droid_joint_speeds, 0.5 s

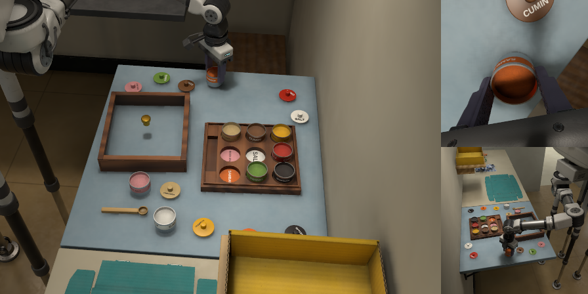R joints -73 97 102 103 85 77 122, 703 197 42, 0 -1 -100, -50 87 -1, 51. Torso joints 659. Base. Camera 573 -955 1026, 9 65 -75, 99 -11 2

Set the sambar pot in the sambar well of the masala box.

[0.20, 0.14, -0.16, 0.20, -0.13, 0.09, -0.39, 0.63, 0.000, 0.000, 0.000, 0.000]
